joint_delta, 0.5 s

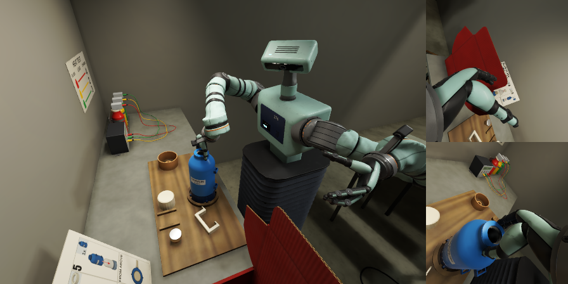R joints 127 8 -98 61 -125 144 -81, 463 60 248, 0 0 -100, 7 -100 0, 53, tips 12 8 105, 17 76 107, 2 73 105. L joints -53 52 90 141 106 -47 137, 295 455 426, 85 -52 8, -50 -76 42, 81, tips 13 10 103, 18 -89 104, 3 -89 105. Torso joints 225. Base. Camera 639 661 707, -29 -79 -54, -94 34 1

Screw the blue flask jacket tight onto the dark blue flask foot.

R499500500500499499500507t500496500i500503500m500504500 L500501500500500500500500t500500500i500500500m500500500 B500500500
